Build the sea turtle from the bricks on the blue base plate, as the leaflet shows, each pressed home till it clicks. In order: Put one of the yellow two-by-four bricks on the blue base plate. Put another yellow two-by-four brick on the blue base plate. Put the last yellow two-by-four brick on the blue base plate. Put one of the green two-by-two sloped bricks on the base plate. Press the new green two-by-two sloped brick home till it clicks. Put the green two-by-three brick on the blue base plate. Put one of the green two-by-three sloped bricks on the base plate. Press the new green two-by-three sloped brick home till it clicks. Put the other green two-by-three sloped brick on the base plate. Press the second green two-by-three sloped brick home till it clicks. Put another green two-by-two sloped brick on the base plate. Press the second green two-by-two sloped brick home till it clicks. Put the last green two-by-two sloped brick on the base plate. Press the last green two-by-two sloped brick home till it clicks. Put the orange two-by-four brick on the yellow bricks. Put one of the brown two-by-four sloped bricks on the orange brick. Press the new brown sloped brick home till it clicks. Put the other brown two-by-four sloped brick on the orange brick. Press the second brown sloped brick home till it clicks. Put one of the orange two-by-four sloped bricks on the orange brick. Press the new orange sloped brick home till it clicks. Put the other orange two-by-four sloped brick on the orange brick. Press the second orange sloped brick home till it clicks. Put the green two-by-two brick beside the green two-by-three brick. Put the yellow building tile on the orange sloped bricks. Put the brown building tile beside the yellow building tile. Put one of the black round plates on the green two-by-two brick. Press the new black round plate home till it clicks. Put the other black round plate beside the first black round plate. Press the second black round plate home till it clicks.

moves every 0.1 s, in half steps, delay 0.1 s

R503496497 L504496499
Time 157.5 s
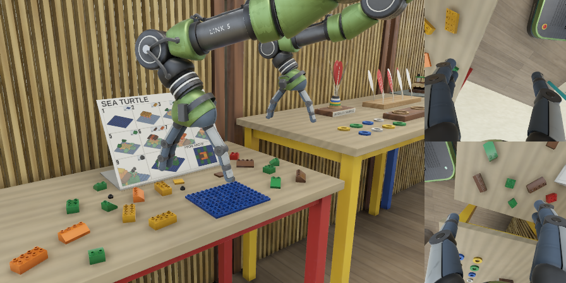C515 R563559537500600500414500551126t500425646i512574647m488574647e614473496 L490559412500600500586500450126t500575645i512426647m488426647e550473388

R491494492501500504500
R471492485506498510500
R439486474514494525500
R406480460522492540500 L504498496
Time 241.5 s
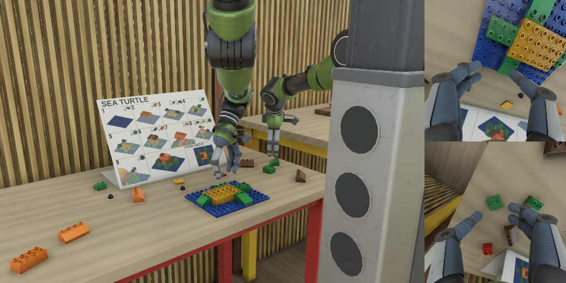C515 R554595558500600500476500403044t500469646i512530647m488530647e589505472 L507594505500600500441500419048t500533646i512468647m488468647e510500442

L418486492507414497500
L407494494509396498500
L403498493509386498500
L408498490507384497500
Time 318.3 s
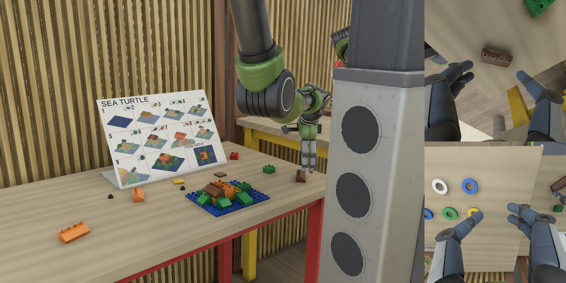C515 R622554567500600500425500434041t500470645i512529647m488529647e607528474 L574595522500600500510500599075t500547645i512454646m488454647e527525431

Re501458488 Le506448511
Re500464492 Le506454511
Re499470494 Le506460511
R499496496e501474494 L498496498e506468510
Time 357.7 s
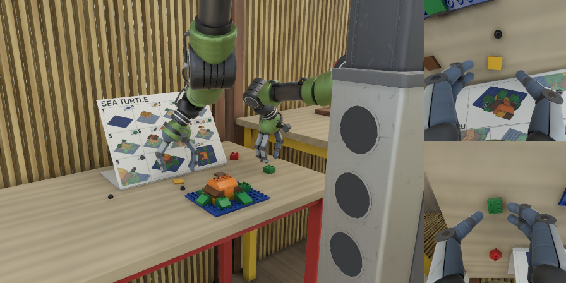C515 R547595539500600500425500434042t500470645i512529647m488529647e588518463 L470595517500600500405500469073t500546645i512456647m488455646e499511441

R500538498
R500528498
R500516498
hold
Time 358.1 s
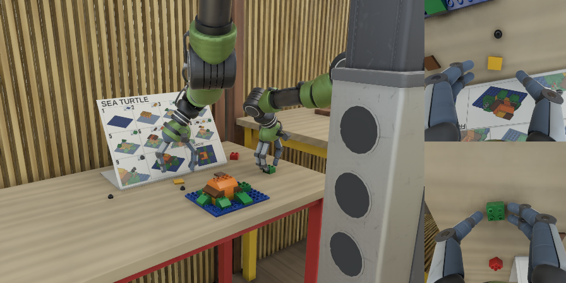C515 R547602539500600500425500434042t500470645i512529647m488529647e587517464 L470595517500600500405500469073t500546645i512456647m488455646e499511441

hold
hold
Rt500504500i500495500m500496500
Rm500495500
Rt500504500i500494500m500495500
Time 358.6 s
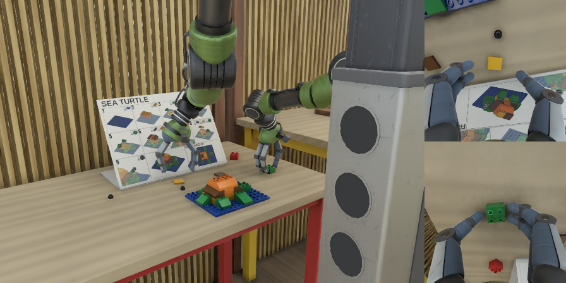C515 R547603539500600500425500434041t500470645i512529647m488528647e586517465 L470595517500600500405500469073t500546645i512456647m488455646e499511441

Rt500504500i500494500m500495500
Rt500504500i500494500m500495500
Rt500504500i500494500m500495500
Rt500500501i500499500m500499500
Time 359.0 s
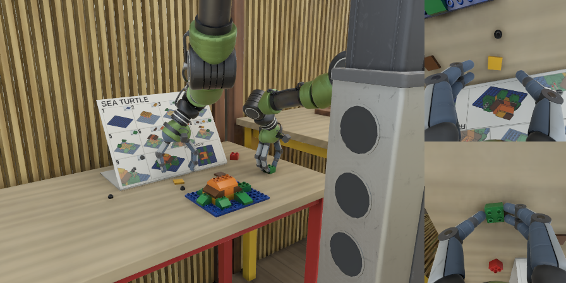C515 R547603539500600500425500434030t500475645i512522647m488522647e586517465 L470595517500600500405500469073t500546645i512456647m488455646e499511441

Rt500513496i500490496m500491497
Rt500526489i500480492m500481493
Rt500535481i500473487m500474488
Rt500533483i500473488
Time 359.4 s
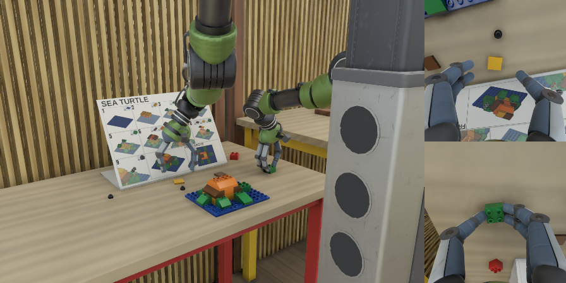C515 R547603539500600500425500434026t500478645i512520647m488521646e586517465 L470595517500600500405500469073t500546645i512456647m488455646e499511441

Ri500471487m500472488
R499496496
R494484489500494502500
R487470475500482502500
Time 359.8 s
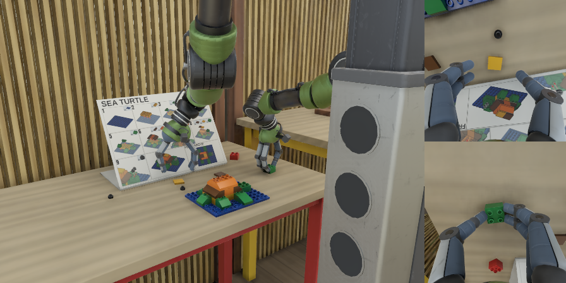C515 R547603539500600500425500434025t500479644i512520647m488521646e586517465 L470595517500600500405500469073t500546645i512456647m488455646e499511441

R474460451500458500500
R459456427500436500500
R449458413500416500500
R447462406500406500500
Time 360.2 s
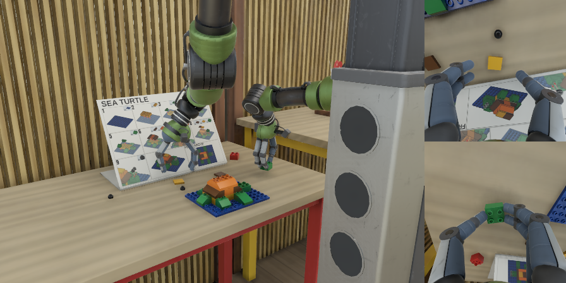C515 R543597531500600500443500418025t500479644i512520647m488521646e590519458 L470595517500600500405500469073t500546645i512456647m488455646e499511441

R447466406500402500500
R446468408500400502500
R446468408500400502500
R446470408500400502500
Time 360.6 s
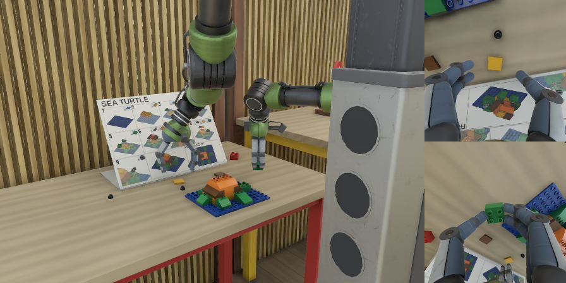C515 R534591516500600500495500400025t500479644i512520647m488521646e599522447 L470595517500600500405500469073t500546645i512456647m488455646e499511441

R446470410500408502500
R449472415500418502500
R458476429500438502500
R471482446500456500500
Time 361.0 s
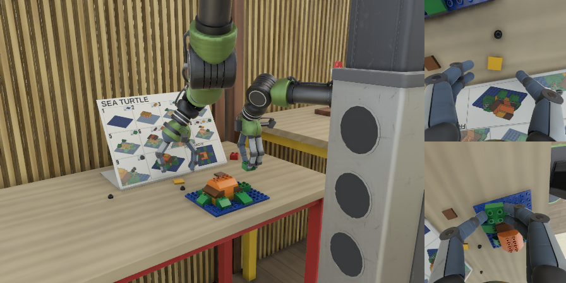C515 R525587502500600500545500411025t500479644i512520647m488521646e606522441 L470595517500600500405500469073t500546645i512456647m488455646e499511441

R483488467
hold
hold
hold
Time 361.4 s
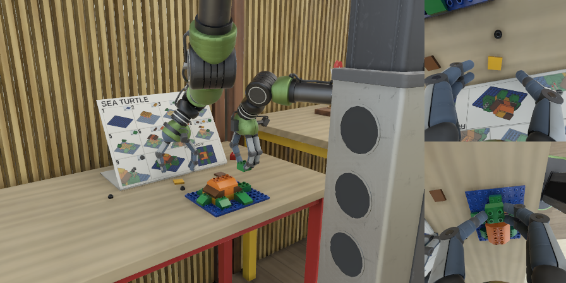C515 R522585496500600500557500418025t500479644i512520647m488521646e608522441 L470595517500600500405500469073t500546645i512456647m488455646e499511441

hold
R500512498496502499500
R498526498492502498500
R498542498492502498500
R498548498494502499500
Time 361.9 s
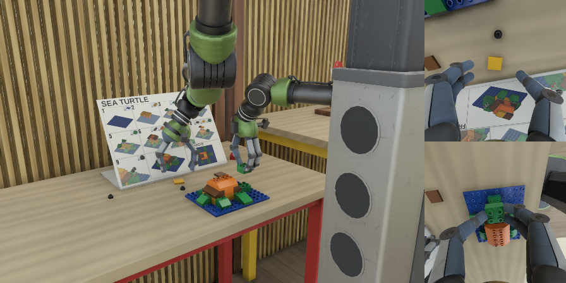C515 R522587496501600498556498417025t500479644i512520647m488521646e607522441 L470595517500600500405500469073t500546645i512456647m488455646e499511441

R500546498
R500538498
R500526498 L500498498
R500516498
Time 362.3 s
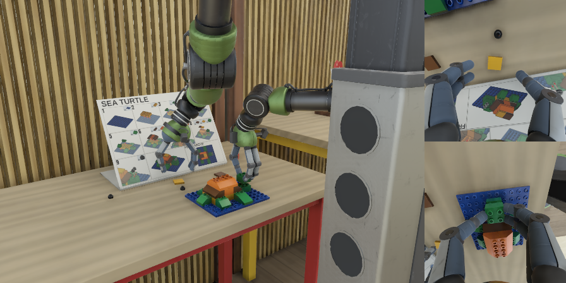C515 R521595496501600496556496417025t500479644i512520647m488521646e605522442 L470595517500600500405500469073t500546645i512456647m488455646e499511441

hold
hold
hold
R502506498
R505512497500500498500
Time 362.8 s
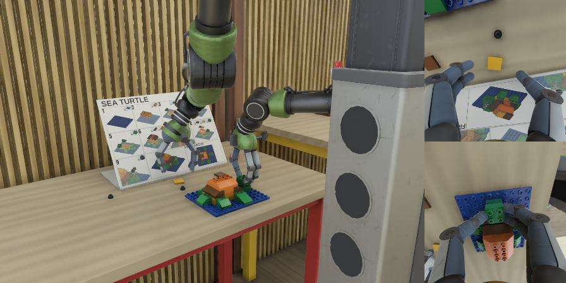C515 R521596496501600496556496417025t500479644i512520647m488521646e604522442 L470595517500600500405500469073t500546645i512456647m488455646e499511441

R505518495
R507524495t500530485m500471487
R508526493498500498500
R510524494t500532484i500472488m500473489
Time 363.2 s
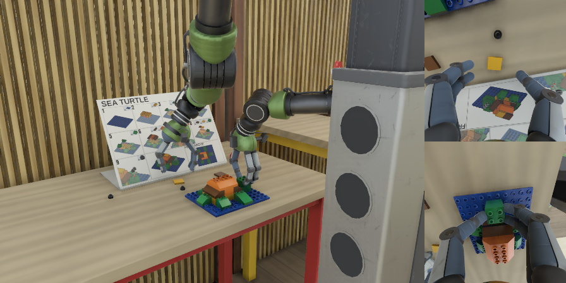C515 R521597496502600496556496417025t500479644i512520646m488521646e604522442 L470595517500600500405500469073t500546645i512456647m488455646e499511441

R510524494
hold
R510524494
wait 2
Lt500502501i500498500m500499501
Lt500509502i500491501m500492502
Lt500518502i500481501m500481502
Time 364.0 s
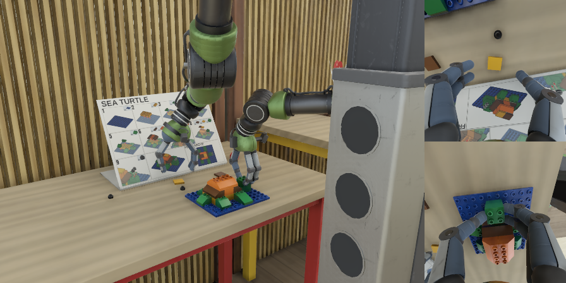C515 R521597496502600496556496417025t500479644i512520646m488521646e604522443 L470595517500600500405500469074t500546646i512455647m488455646e498511442

Lt500524500i500475500m500476500
Lm500481499
Lt500512498i500488498m500488498
hold
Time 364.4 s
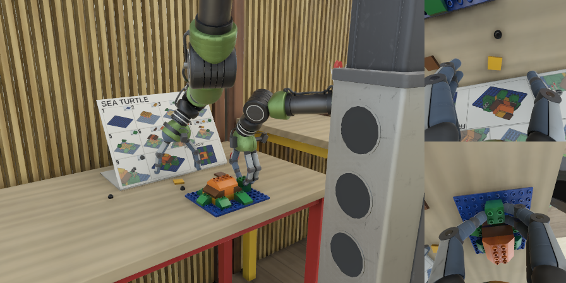C515 R521597496502600496556496417025t500479644i512520646m488521646e604522443 L470595517500600500405500469122t500570647i512431648m488432648e498511442

hold
hold
R505512497t500517494i500485496m500486496 L500510500t500492500i500508500m500508500
R502500498t500501500i500499500m500499500 L500520500t500488500i500512500m500511500
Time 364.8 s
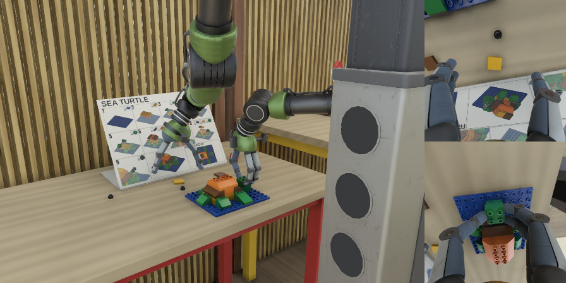C515 R521597496502600496556496417025t500479644i512520646m488521646e604522443 L470595517500600500405500469126t500575646i512427647m488427647e498511441

R500494500t500499500i500501500m500501500 L500528500i500511500m500511500
R502488498t500498500i500502500m500502500 L500526498t500490499i500511499m500510499
R507470495t500497500i500503500m500503500 L501518496t500490499i500511499m500510499
R521454488t500495501i500507500m500506500 Lt500489500i500511500m500511500
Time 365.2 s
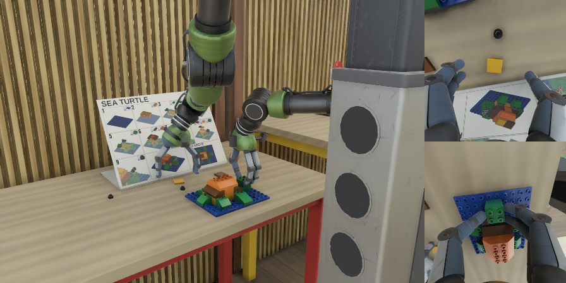C515 R522597496503600495556495417030t500476644i512523647m488523646e604522443 L470599517500600500405500469101t500560646i512442647m488442647e498510443

R562452471502500500500t500493501 Lt500488500i500512499m500512500
R603462453t500496501 Lt500488497i500513494m500512496
R638478440503500503500 L502498498t500488494i500513491m500512493
R651492435 Lt500487487i500514486m500513486
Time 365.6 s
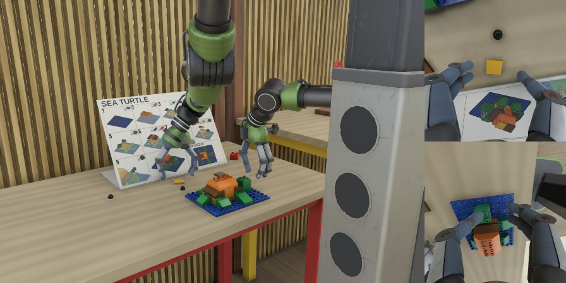C515 R532589491502600496556496417042t500470645i512529647m488529646e612522438 L470600517500600500405500469071t500546644i512458643m488457645e498510443

R658500432503500503500 Lt500488486i500510489m500512487
R657504430503500503500 Lt500491490i500503493m500504493
R648504432 Lt500496496i500502498m500503497
R635506437504500501500 Lt500499499i500500499m500500498
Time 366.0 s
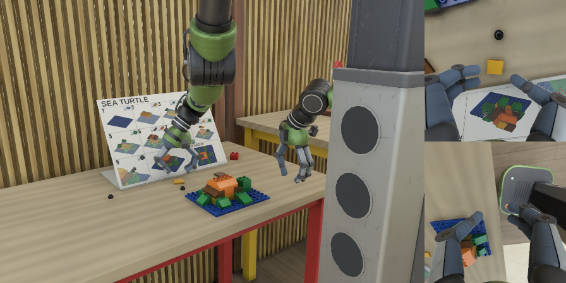C515 R557589481500600498556498417042t500470645i512530647m488529646e635516423 L470600517500600500405500469045t500532630i512469631m488469632e498510444

R607504452 Lt500492496i500507498m500507497
R578504464 Lt500497499i500502500m500500499
R544502479 Lt500501500i500500501m500500501
R521500488
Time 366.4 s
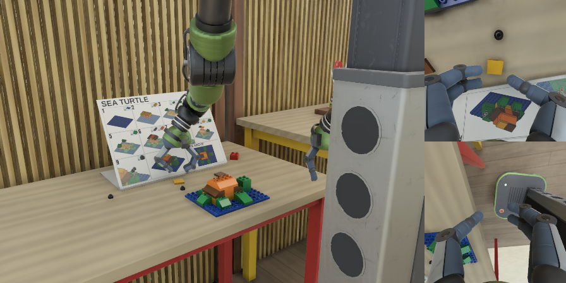C515 R575590473500600499556500417042t500470645i512530647m488529646e648506409 L470600517500600500405500469038t500527628i512473630m488472630e498509444

hold
Li500499500
R500500498
hold
L500508498
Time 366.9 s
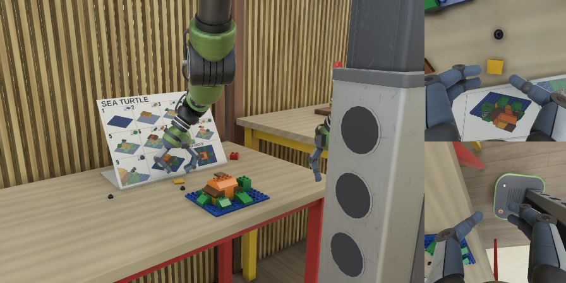C515 R576590472500600499556500417042t500470645i512530647m488529646e649504406 L470600517500600500405500469043t500531629i512471631m488470631e498509444

L500522498
L500536500
L500542500
L500540498
